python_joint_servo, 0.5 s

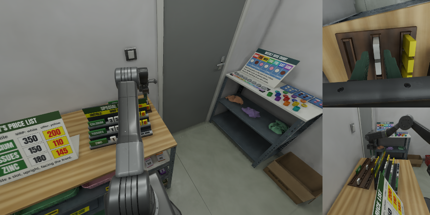R joints 16 71 34 0 75 -99, 742 -263 86, 0 1 -100, -99 12 0, 26. Torso joints 540. Base. Camera -90 -36 733, 68 -31 -66, -41 -91 0
arm.servo_j([0.281, 1.239, 0.589, 0.005, 1.314, -1.732])
arm.gripper.move(0.026)
torso.move(0.540)
base.move(0.000, 0.000, 0.000)

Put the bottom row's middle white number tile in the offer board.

arm.servo_j([0.279, 1.240, 0.602, 0.004, 1.298, -1.729])
